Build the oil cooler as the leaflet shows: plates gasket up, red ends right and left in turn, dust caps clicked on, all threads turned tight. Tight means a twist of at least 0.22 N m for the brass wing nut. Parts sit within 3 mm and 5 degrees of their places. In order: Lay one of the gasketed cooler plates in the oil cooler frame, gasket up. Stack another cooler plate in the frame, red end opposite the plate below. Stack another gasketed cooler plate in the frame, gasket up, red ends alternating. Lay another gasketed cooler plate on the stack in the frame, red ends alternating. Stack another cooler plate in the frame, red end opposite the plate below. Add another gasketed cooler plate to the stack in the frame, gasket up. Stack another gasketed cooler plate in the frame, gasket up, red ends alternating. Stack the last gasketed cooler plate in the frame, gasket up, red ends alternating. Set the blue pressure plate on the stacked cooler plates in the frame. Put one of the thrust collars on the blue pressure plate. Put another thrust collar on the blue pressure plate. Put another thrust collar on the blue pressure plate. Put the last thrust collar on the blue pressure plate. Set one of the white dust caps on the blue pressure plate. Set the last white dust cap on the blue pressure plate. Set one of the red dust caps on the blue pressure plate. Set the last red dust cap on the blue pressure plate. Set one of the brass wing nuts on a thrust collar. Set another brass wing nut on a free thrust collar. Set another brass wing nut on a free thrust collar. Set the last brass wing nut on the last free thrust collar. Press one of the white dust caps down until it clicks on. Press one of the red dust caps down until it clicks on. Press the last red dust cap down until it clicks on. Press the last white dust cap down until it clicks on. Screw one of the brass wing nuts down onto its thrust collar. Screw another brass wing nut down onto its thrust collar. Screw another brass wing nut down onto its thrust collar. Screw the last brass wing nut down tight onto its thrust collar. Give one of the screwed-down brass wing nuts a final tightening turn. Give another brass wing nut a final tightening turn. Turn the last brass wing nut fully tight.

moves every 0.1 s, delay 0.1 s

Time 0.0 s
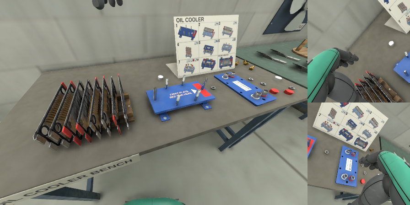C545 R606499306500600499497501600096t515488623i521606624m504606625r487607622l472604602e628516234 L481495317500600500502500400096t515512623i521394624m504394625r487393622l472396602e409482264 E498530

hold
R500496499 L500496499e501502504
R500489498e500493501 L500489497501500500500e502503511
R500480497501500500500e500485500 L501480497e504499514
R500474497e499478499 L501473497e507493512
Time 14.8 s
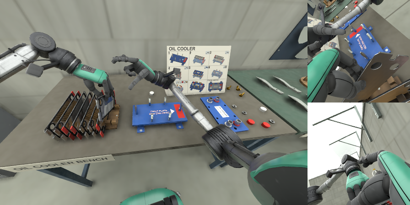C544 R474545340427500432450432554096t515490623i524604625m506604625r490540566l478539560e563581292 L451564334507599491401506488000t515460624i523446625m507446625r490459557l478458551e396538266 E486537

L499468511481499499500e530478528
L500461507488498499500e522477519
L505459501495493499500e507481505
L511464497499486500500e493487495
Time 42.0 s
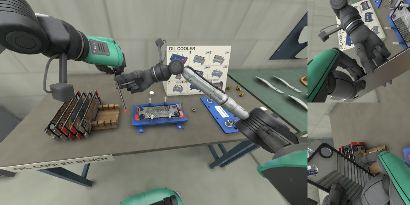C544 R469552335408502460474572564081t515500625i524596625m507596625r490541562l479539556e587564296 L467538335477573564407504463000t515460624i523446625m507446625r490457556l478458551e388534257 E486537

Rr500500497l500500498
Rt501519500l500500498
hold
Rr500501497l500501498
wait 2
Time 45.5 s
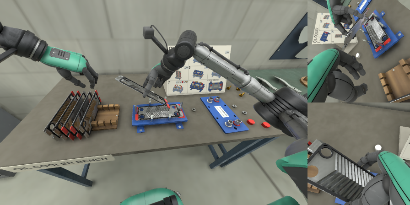C544 R498563337460588475496526597081t515500624i523596625m506596625r490542556l478541551e595544300 L436556335499598521402503481014t515467624i524439625m506439625r490460566l478460559e386539253 E486537

R526513500520492475500e506489498 L477539519484506497500t500494499i500503499m500503499r500500499l500500499
R522517499517494479500 L486533512490503498500t499500500i499500500m501500500r500500501l500501501
R516522498513496484500 L493524505t500501500i500499500m500499500
R509523498507497491500 L497515500r500500501
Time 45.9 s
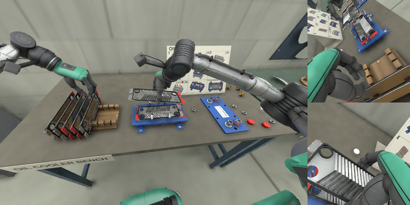C544 R509571338493600498491501600081t515500624i523596625m506596625r490542556l478541551e597543299 L428572341506600500401506488009t515465624i523441625m507440625r490460566l478461559e392543261 E486537

R504518499503498496500 L499506499
R501512500
hold
hold
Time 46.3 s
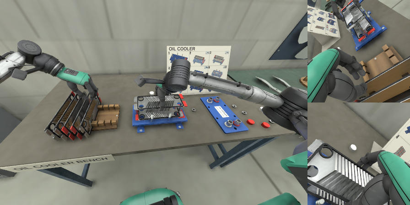C544 R511578338499600503489497599081t515500624i523596625m506596625r490542556l478541551e598544298 L428575341505600501401506488013t515467624i524439625m506439625r490460566l478461560e392544261 E486537

R500499499
Rt500518500i500490501m501491500r499501499
R500502499 L500504500
R500508499 L500512501
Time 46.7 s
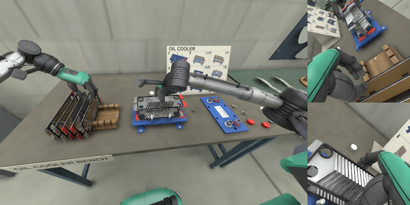C544 R511578338498600503489497599081t515500624i524596625m507596625r490543556l478542551e598545298 L428575341505600501401505488013t515467624i524439625m506439625r490460566l478461560e392544261 E486537

R500514499 L500518501500501501500
R500518500 L500520500
R500522500 L500515500t500496500i500504500m500505500e499502499
R500526499
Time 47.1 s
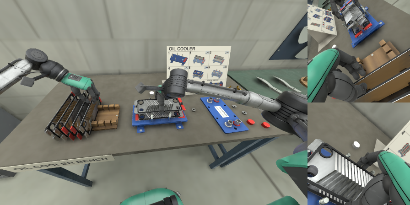C544 R511586338499600502489497599081t515500624i524596625m507596625r490543556l478542551e599547296 L428583341504600501401504489012t515466624i524440625m506439625r490460566l478461560e392546260 E486537

R499523499 Li500505500m500505500
R500517499 Lt500496500i500505500m500505500
R500510500500500500500e499499500 Li500505500m500505500
Re499498501 Lt500497500i500505500m500505500
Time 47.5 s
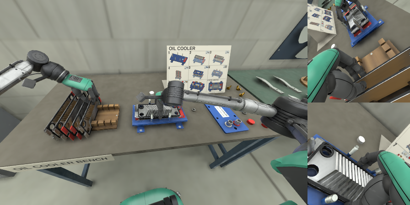C544 R511594337499600502489498599081t515500624i524596625m507596625r490543556l478542551e599550296 L428583341504600501401505489002t515462624i524446626m506446626r490460566l478461560e392546260 E486537

Rt500509501i500495501m500495500 Lt500497499i499502499m500501499r500500499l501499499
Rt500501500i499500500m499500500 Lt501490496i498503498m500503497r500500497l501499498
Rt500499500i500501500m500501500 Lt502483493i498506497m499506496l501500497
Rt500499500i500502500m500502500 Li498507497m499507496r500500497l501500497
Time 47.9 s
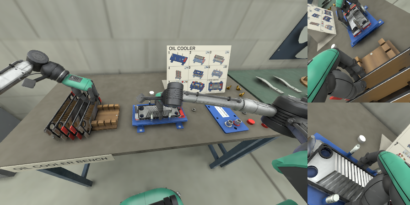C544 R511594337499600502489498599083t515498624i523597625m506597625r490543556l478542551e599549296 L428583341504600501401505489000t515461624i523446625m506446625r490460564l479461558e392546260 E486537

R500499499t500498500i500502500m501502500 Li498508497m499508496r500500497
Rt500498500i500503500m500503500 Lr500500497l500500497
Rt500492500i500503501m500507500r500499504l500499503 Lr500500497
Ri500503500m500506500 Li499508497r500500497l500500498
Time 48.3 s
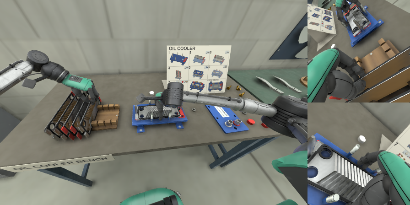C544 R511594337498600502489497599091t515495624i524601625m507601626r490543556l478541551e599549296 L428583341505600501401505489000t515460623i523446625m506446625r491460561l479461555e392546260 E486537

Ri500503500m500503500r500498507l501498506 Lr500500497l500499498
Rl501499503
Rr500500504
Rr500500502l500500502 Lr499499499l500499498
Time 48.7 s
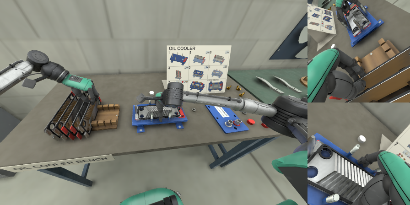C544 R511594337498600502489497599096t515490623i524604625m507604626r490541563l479540556e599549296 L428583341505600501401505489000t515460623i524446625m506446625r491460558l479460553e392546260 E486537

Rr500500502 L501494497504500500500
Rr500500502 L501483493513500501500
R500497499r500500502l501500502 L501475489520500502500t501486495r500499499l500499499
R500493499 L502472487522500502500
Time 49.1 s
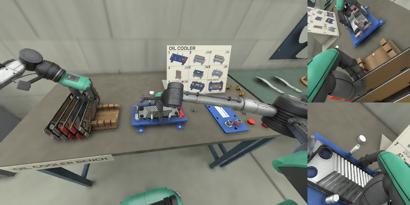C544 R511594337498600502489498599096t515490623i524604625m507604626r490541565l478539558e599549295 L428577339503599517401505489000t515460624i524446625m506446625r490459557l478459551e387545252 E486537

R500483499r500499501 L502473487522500502500
R500469500 L502476488521500502500m500507497r500498499
R498460500499501501500 L502477489521500502500
R495458501496501503500 L502478489521500502500
